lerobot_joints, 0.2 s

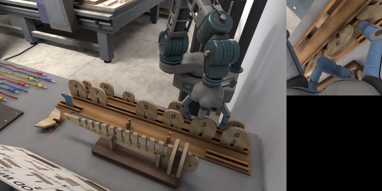R joints 49 -90 12 113 0 56 35, 430 100 95, 0 0 -100, 100 9 0, 84, tips 0 -126 136, 78 0 158, 0 -23 98, -39 0 158. Torso joints 584. Base. Camera 950 130 578, -69 -35 -63, -47 88 3
{"j1.pos": 48.8, "j2.pos": -89.7, "j3.pos": 11.5, "j4.pos": 112.9, "j5.pos": 0.1, "j6.pos": 55.6, "j7.pos": 35.3, "grip.pos": 52, "thumb_x.pos": 0.0, "thumb_y.pos": -125.8, "thumb_z.pos": 135.9, "index_x.pos": 78.4, "index_y.pos": 0.0, "index_z.pos": 157.6, "middle_x.pos": 0.0, "middle_y.pos": -23.3, "middle_z.pos": 98.4, "ring_x.pos": -39.2, "ring_y.pos": 0.0, "ring_z.pos": 158.1, "t1.pos": 583.5, "forward.pos": 0.0, "left.pos": 0.0, "turn_left.pos": 0.0}

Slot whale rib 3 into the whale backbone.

{"j1.pos": 49.0, "j2.pos": -89.8, "j3.pos": 13.3, "j4.pos": 114.4, "j5.pos": 0.1, "j6.pos": 52.2, "j7.pos": 35.4, "grip.pos": 52, "thumb_x.pos": 0.0, "thumb_y.pos": -126.0, "thumb_z.pos": 135.7, "index_x.pos": 78.3, "index_y.pos": 0.0, "index_z.pos": 157.6, "middle_x.pos": 0.0, "middle_y.pos": -23.7, "middle_z.pos": 98.9, "ring_x.pos": -39.6, "ring_y.pos": 0.0, "ring_z.pos": 158.3, "t1.pos": 583.5, "forward.pos": 0.0, "left.pos": 0.0, "turn_left.pos": 0.0}
